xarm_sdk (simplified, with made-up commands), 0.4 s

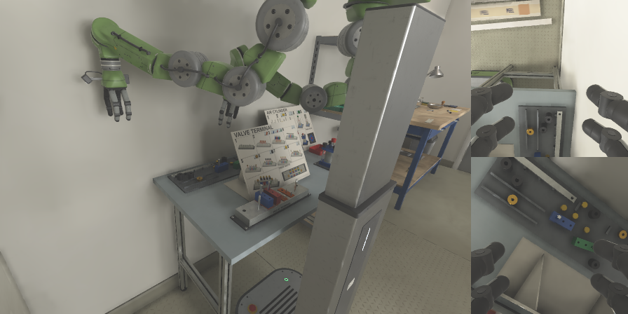R 439 76 303, 26 1 -97, 58 -80 15, 82, tips 18 -49 147, 18 49 147, -18 49 147, -18 -49 147. L 559 478 345, 0 0 -100, 100 0 0, 68, tips 19 42 147, 18 -42 146, -18 -42 147, -18 41 146. Base. Camera -329 687 551, 69 -60 -40, -64 -77 4
right.set_servo_cartesian([439.2, 76.3, 303.1, 171.4, -12.1, 37.5])
right.set_gripper_position(552)
right.move_thumb(18.4, -49.1, 146.8)
right.move_index(18.4, 48.7, 146.6)
right.move_middle(-18.4, 48.9, 146.9)
right.move_ring(-18.4, -48.9, 146.9)
left.set_servo_cartesian([558.7, 478.0, 344.7, 180.0, 0.0, 90.0])
left.set_gripper_position(456)
left.move_thumb(18.5, 41.6, 146.5)
left.move_index(18.4, -42.1, 146.2)
left.move_middle(-18.4, -42.3, 146.8)
left.move_ring(-18.4, 41.3, 146.1)
base.move(0.0, 0.0, 0.0)

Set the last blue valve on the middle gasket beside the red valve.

right.set_servo_cartesian([504.1, 56.9, 199.6, 178.9, -3.4, 19.3])
right.set_gripper_position(555)
right.move_thumb(18.4, -49.3, 146.8)
right.move_index(18.4, 49.0, 146.7)
right.move_middle(-18.4, 49.2, 146.9)
right.move_ring(-18.4, -49.3, 146.9)
left.set_servo_cartesian([559.1, 478.1, 344.5, 180.1, 0.0, 90.0])
left.move_thumb(18.5, 41.2, 146.5)
left.move_index(18.4, -42.3, 146.2)
left.move_middle(-18.4, -41.7, 146.4)
left.move_ring(-18.4, 40.8, 146.1)
